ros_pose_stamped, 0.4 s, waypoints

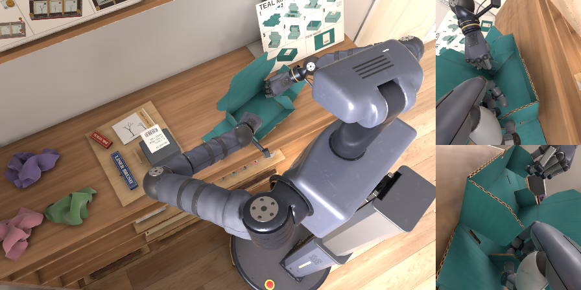R 450 -297 27, 56 0 -83, 9 99 5, 0, tips 15 36 106, 20 50 107, 7 46 59, -10 43 56, -22 42 51. L 377 -85 56, 31 -3 -95, -11 99 -7, 12, tips 17 -28 106, 18 -67 107, 7 -43 74, -10 -40 66, -21 -39 59. Base. Camera 20 421 1171, 32 -31 -90, -71 -70 -1
right_pose: {position: {x: 0.4501, y: -0.2971, z: 0.0266}, orientation: {x: 0.049, y: 0.956, z: 0.014, w: 0.290}}
right_gripper: {position: 0.0000}
right_thumb: {thumb_x: 0.0150, thumb_y: 0.0359, thumb_z: 0.1060}
right_index: {index_x: 0.0199, index_y: 0.0496, index_z: 0.1069}
right_middle: {middle_x: 0.0066, middle_y: 0.0455, middle_z: 0.0594}
right_ring: {ring_x: -0.0102, ring_y: 0.0426, ring_z: 0.0561}
right_little: {little_x: -0.0219, little_y: 0.0417, little_z: 0.0507}
left_pose: {position: {x: 0.3765, y: -0.0849, z: 0.0558}, orientation: {x: -0.061, y: 0.985, z: -0.025, w: 0.157}}
left_gripper: {position: 0.0123}
left_thumb: {thumb_x: 0.0172, thumb_y: -0.0276, thumb_z: 0.1063}
left_index: {index_x: 0.0176, index_y: -0.0668, index_z: 0.1074}
left_middle: {middle_x: 0.0066, middle_y: -0.0431, middle_z: 0.0743}
left_ring: {ring_x: -0.0096, ring_y: -0.0399, ring_z: 0.0662}
left_little: {little_x: -0.0211, little_y: -0.0388, little_z: 0.0593}
base: {forward: 0.0000, left: 0.0000, turn_left: 0.000}

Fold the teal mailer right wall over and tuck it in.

right_pose: {position: {x: 0.4506, y: -0.2990, z: 0.0131}, orientation: {x: 0.049, y: 0.958, z: 0.015, w: 0.283}}
right_gripper: {position: 0.0005}
right_thumb: {thumb_x: 0.0198, thumb_y: 0.0517, thumb_z: 0.0981}
right_index: {index_x: 0.0215, index_y: 0.0389, index_z: 0.0996}
right_middle: {middle_x: 0.0065, middle_y: 0.0450, middle_z: 0.0627}
right_ring: {ring_x: -0.0104, ring_y: 0.0428, ring_z: 0.0561}
right_little: {little_x: -0.0214, little_y: 0.0417, little_z: 0.0505}
left_pose: {position: {x: 0.3788, y: -0.0860, z: 0.0545}, orientation: {x: -0.061, y: 0.986, z: -0.024, w: 0.155}}
left_gripper: {position: 0.0039}
left_thumb: {thumb_x: 0.0172, thumb_y: -0.0326, thumb_z: 0.1063}
left_index: {index_x: 0.0177, index_y: -0.0584, index_z: 0.1076}
left_middle: {middle_x: 0.0066, middle_y: -0.0431, middle_z: 0.0744}
left_ring: {ring_x: -0.0096, ring_y: -0.0399, ring_z: 0.0664}
left_little: {little_x: -0.0209, little_y: -0.0388, little_z: 0.0593}
